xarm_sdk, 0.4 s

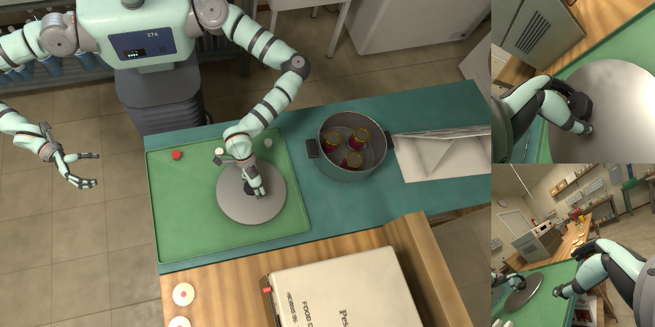R 460 -197 185, 12 96 -27, 99 -12 -1, 66, tips 13 0 104, 18 78 106, 3 79 105. L 559 257 48, 0 0 -100, -90 -43 0, 66, tips 13 0 104, 17 -78 105, 4 -78 105. Base. Camera 896 135 1085, -38 11 -92, 20 98 3
right.set_servo_cartesian([460.4, -196.8, 185.5, -178.2, -74.2, 81.2])
right.set_gripper_position(699)
right.move_thumb(13.0, -0.2, 104.3)
right.move_index(17.5, 78.2, 105.5)
right.move_middle(3.2, 79.1, 105.0)
left.set_servo_cartesian([558.6, 257.3, 47.8, 180.0, -0.1, -64.3])
left.set_gripper_position(695)
left.move_thumb(12.7, 0.2, 104.4)
left.move_index(17.5, -78.5, 105.4)
left.move_middle(3.6, -78.1, 105.5)
base.move(0.0, 0.0, 0.0)

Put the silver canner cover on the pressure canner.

right.set_servo_cartesian([460.1, -197.0, 185.6, -178.3, -74.2, 81.3])
right.set_gripper_position(696)
right.move_thumb(12.8, -0.7, 104.2)
right.move_index(17.4, 78.8, 105.5)
right.move_middle(3.1, 79.4, 105.0)
left.set_servo_cartesian([558.7, 257.9, 47.9, 180.0, -0.1, -64.3])
left.set_gripper_position(661)
left.move_thumb(12.7, -2.8, 104.4)
left.move_index(17.5, -76.5, 105.4)
left.move_middle(3.6, -75.1, 105.5)
base.move(0.0, -0.2, 0.0)
